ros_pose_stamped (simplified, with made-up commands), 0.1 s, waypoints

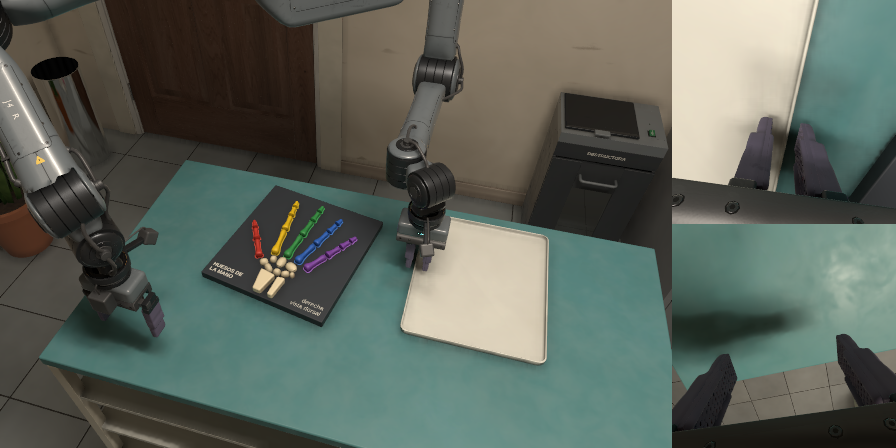R 301 -523 94, 0 0 -100, 70 72 0, 94. L 362 31 34, 0 0 -100, -66 -75 0, 24. Base. Camera 948 -439 892, -63 30 -72, 43 90 0
right_pose: {position: {x: 0.3013, y: -0.5227, z: 0.0940}, orientation: {x: 0.377, y: 0.926, z: -0.001, w: 0.000}}
right_gripper: {position: 0.0940}
left_pose: {position: {x: 0.3625, y: 0.0313, z: 0.0337}, orientation: {x: 0.935, y: -0.355, z: -0.002, w: 0.001}}
left_gripper: {position: 0.0236}
base: {forward: 0.0000, left: 0.0000, turn_left: 0.000}

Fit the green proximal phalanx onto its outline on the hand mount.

right_pose: {position: {x: 0.3015, y: -0.5226, z: 0.0940}, orientation: {x: 0.374, y: 0.928, z: -0.001, w: 0.001}}
left_pose: {position: {x: 0.3632, y: 0.0316, z: 0.0520}, orientation: {x: 0.935, y: -0.355, z: -0.003, w: 0.001}}
